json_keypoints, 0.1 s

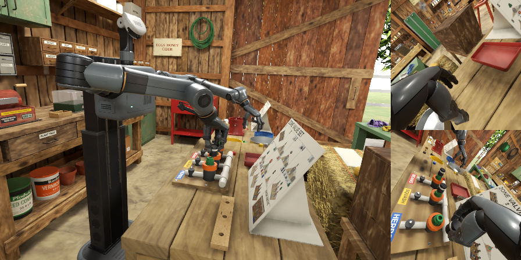R 554 -149 162, 1 -1 -100, 39 92 0, 21, tips 17 27 123, 25 65 125, 6 65 124, -13 42 56. L 610 414 129, -1 1 -100, -99 17 1, 70, tips 17 -3 124, 27 -90 125, 6 -90 125, -13 -40 67. Base. Camera 784 -913 431, -36 90 -25, 92 38 4
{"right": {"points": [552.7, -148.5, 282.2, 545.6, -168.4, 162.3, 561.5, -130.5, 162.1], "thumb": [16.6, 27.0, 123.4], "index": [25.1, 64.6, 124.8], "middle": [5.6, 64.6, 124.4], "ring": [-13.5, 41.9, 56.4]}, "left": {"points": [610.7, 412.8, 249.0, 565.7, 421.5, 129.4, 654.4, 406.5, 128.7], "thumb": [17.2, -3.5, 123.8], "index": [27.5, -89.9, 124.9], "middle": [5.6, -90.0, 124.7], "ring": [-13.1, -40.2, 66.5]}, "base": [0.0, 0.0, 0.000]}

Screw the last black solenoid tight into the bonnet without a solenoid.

{"right": {"points": [536.5, -120.3, 284.0, 533.1, -133.2, 164.0, 540.3, -107.5, 164.0], "thumb": [17.9, 40.5, 120.3], "index": [24.1, 56.8, 122.8], "middle": [5.6, 59.0, 122.3], "ring": [-13.3, 41.6, 57.1]}, "left": {"points": [610.5, 412.9, 249.0, 565.5, 421.7, 129.3, 654.3, 406.6, 128.7], "thumb": [17.4, -3.6, 123.8], "index": [27.6, -90.3, 124.7], "middle": [5.6, -90.7, 124.8], "ring": [-13.2, -40.2, 66.6]}}
